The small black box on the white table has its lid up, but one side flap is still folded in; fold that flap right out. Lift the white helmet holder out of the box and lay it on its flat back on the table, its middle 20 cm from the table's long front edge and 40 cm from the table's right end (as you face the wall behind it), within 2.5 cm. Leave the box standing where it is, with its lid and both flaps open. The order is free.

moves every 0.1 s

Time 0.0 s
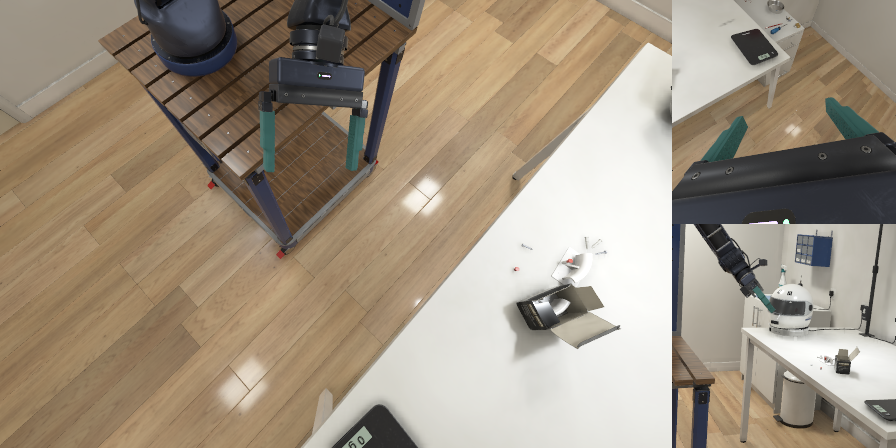C573 R491603301493564424409464478110e429476404

R500500500500500500491
R503501499500500499500
R507502498499500498482
R515505496499501496500
R525509494498501494474
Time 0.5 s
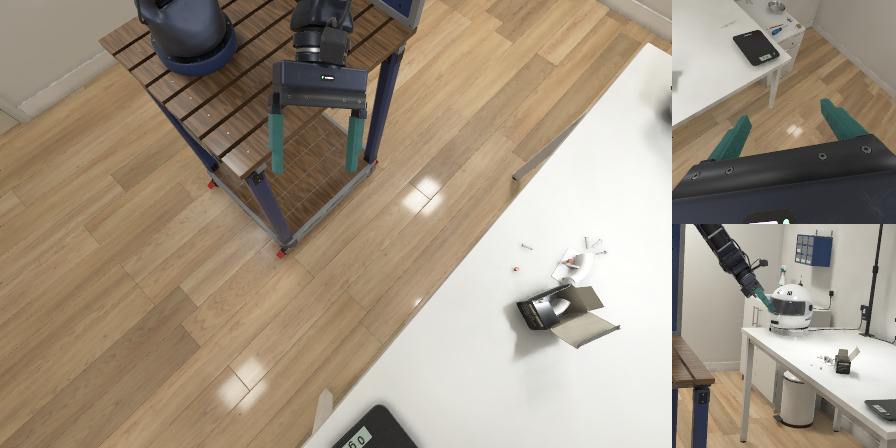C573 R493604300494564423408466479092e431477403

R538514491497502491500
R550519489495503489491
R558522487495504487500
R563524485495505486490
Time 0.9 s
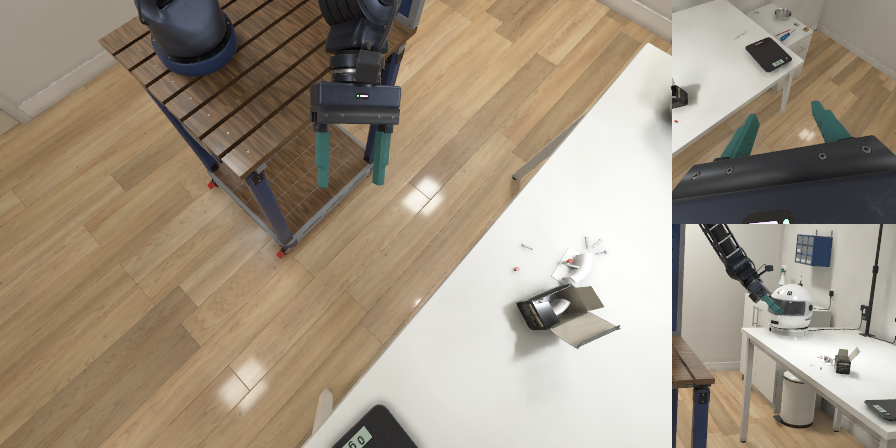C573 R505608298498561421405474482074e442480395

R565525484496506486500
R566526485497507487491e555526469
R565526485498509488500e556529472
R565526486499511489491
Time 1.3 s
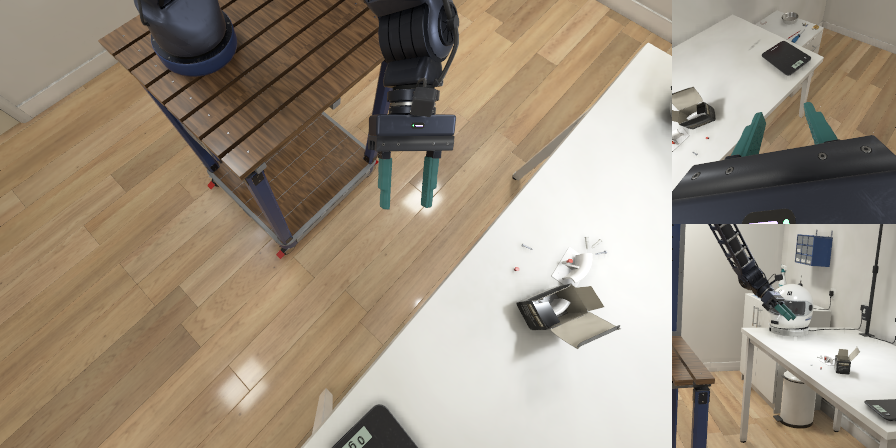C573 R528618292501558419401490492055e460488384

R563526485500513491500
R563526485502514492491
R563527485503515492500
R563527486503515492491
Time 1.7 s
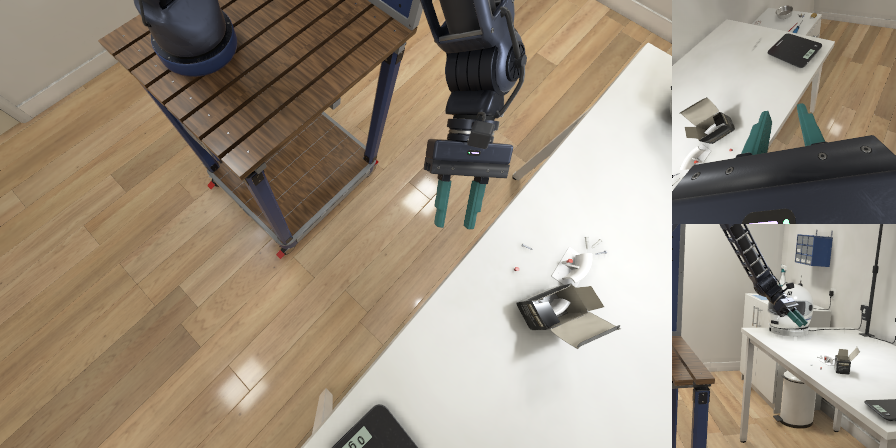C573 R549626287494559420400500508037e477500375

R564527487503515492500
R563527486503515492491
R564527486503516492500
R563527486503516492481
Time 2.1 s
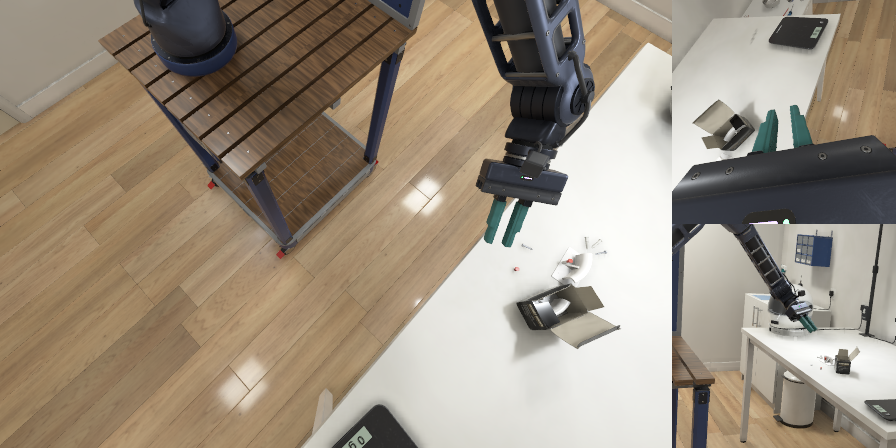C573 R570635283485563424404508525019e493516367

R563527486503516492500
R563527487503515492500
R563528487503515492500
R564527487503515492500
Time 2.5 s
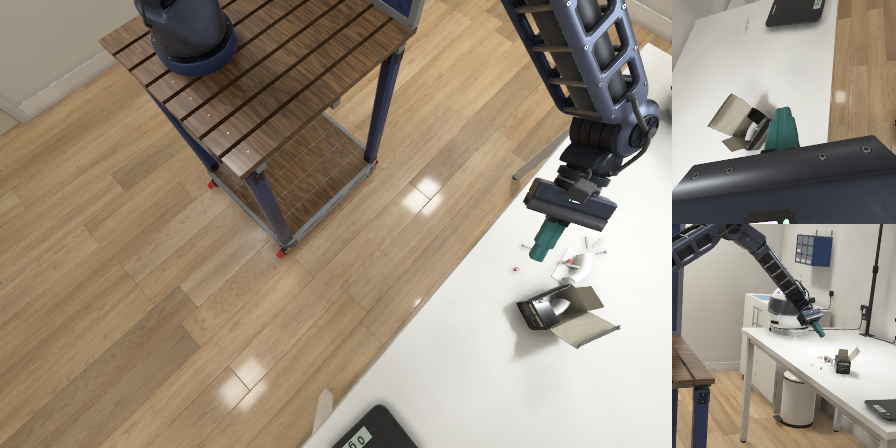C573 R591644278477568430411515543000e507536360

R563527487503515492500
R562526487502514492500
R555524488502513493500
R548521489502511494500
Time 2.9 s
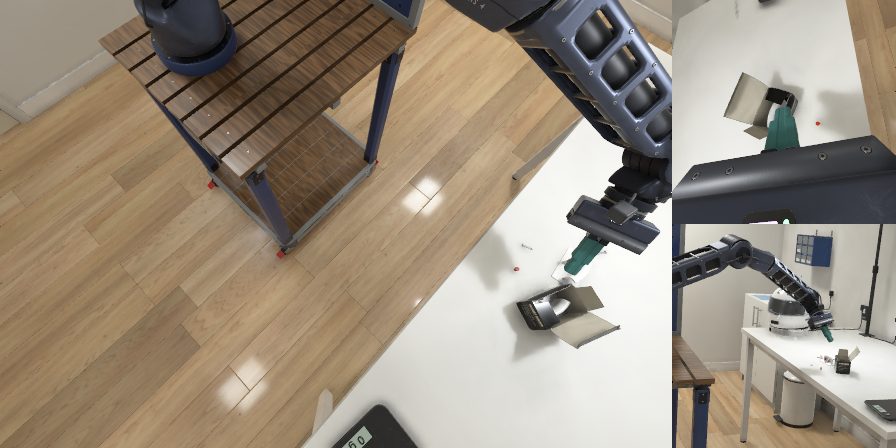C573 R611653274472572437421520558000e521563356

R536516492501508495500
R525511494500505497500
R514506497500503498500
R508503498
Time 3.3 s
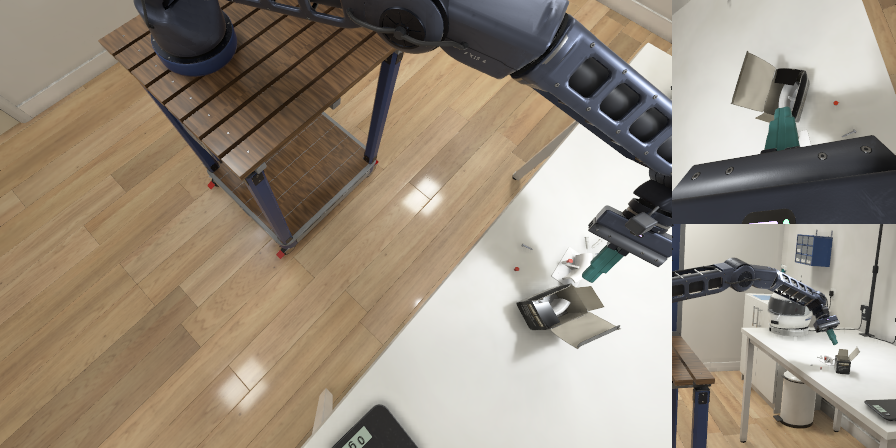C573 R621657272470574440427522564000e527583356

hold
hold
hold
hold
R499502497
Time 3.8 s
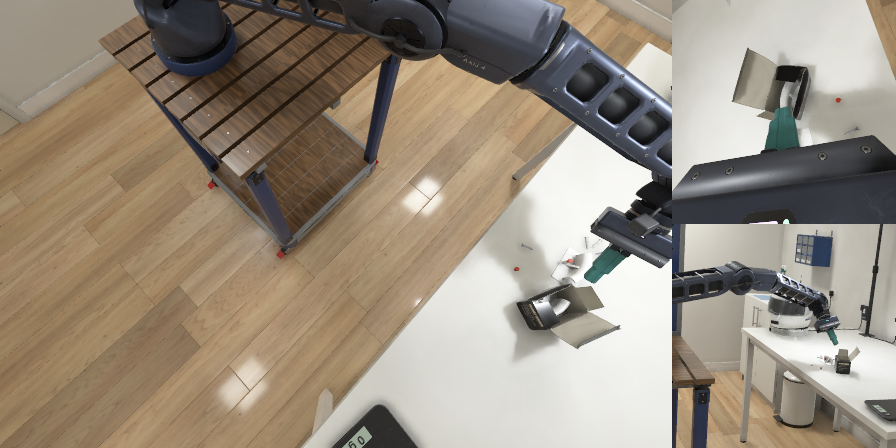C573 R622657272470574440427523565000e528585357

R497505494
R494512487
R491516481
R489520476
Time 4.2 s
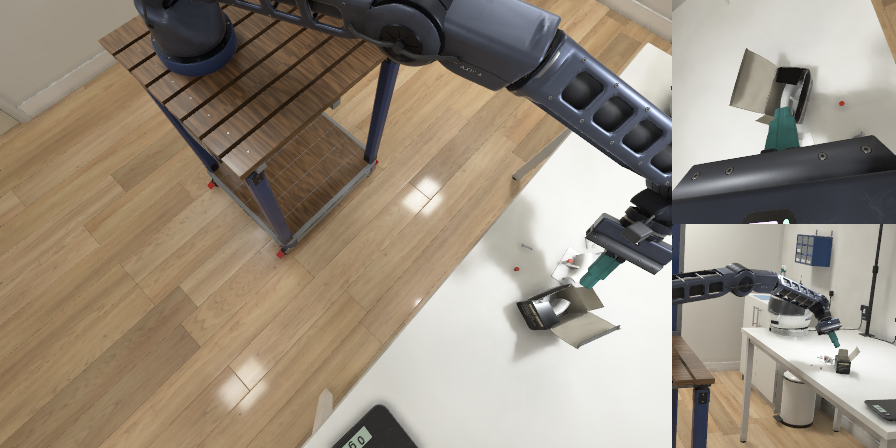C573 R620661268470574440427523565000e528587355

R488520476
R490518480
R493514486
R495514489
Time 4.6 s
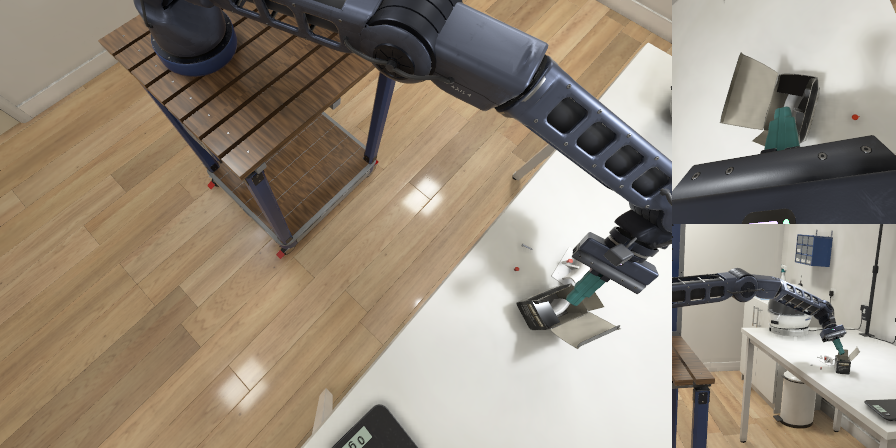C573 R617666261470574440427523565000e526592351

R495516491
R495518493500501500500
R496515496
R496511497
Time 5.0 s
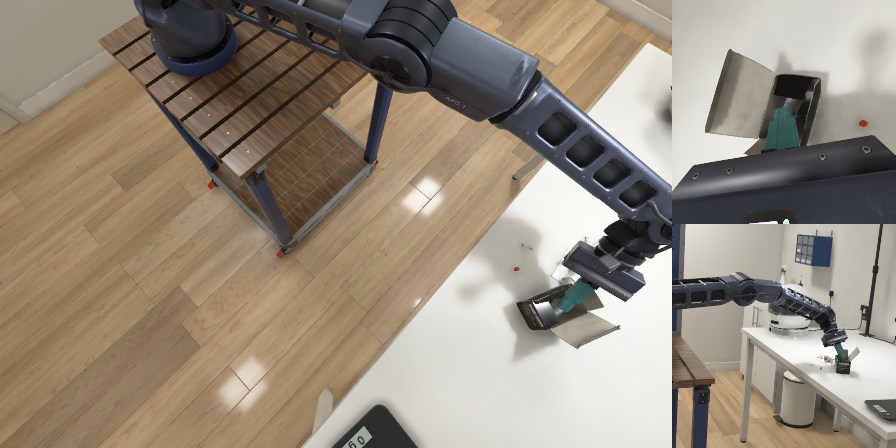C573 R616672259470574440428523565000e526596350

R496507498
R494504498
R493501498
R493497498
